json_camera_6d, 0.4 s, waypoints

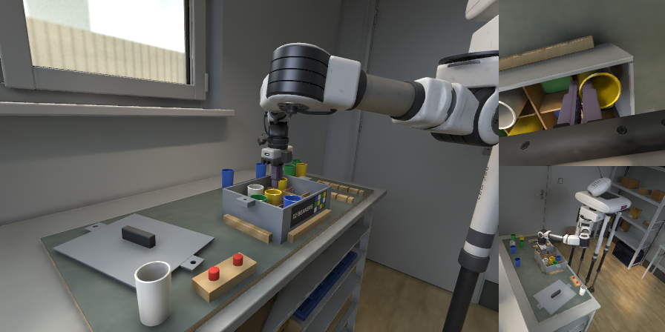R 90 57 815, -1 97 25, 66 -18 73, 5. Base. Camera 315, 4 -97 -22
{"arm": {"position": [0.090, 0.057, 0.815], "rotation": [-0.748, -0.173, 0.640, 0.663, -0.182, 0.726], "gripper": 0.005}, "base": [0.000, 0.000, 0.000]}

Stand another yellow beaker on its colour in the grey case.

{"arm": {"position": [0.090, 0.060, 0.816], "rotation": [-0.748, -0.173, 0.640, 0.663, -0.183, 0.726], "gripper": 0.018}, "base": [0.000, 0.000, 0.000]}
